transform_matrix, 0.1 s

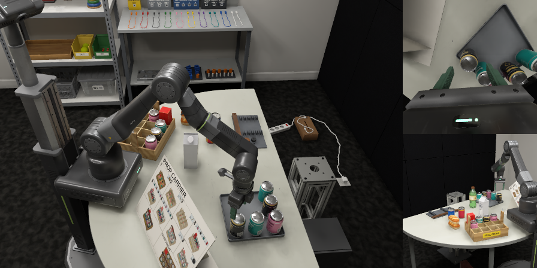R 638 -99 158, 0 1 -100, 36 93 1, 74. Base. Camera 649 -879 1184, -15 74 -65, 98 22 2
matrix: -0.934 0.356 -0.004 0.638 0.356 0.934 0.007 -0.099 0.006 0.005 -1.000 0.158; gripper: 0.074
base: 0.000 0.000 0.000

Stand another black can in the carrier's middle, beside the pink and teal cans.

matrix: -0.930 0.367 0.005 0.644 0.367 0.930 0.002 -0.105 -0.003 0.004 -1.000 0.156; gripper: 0.077
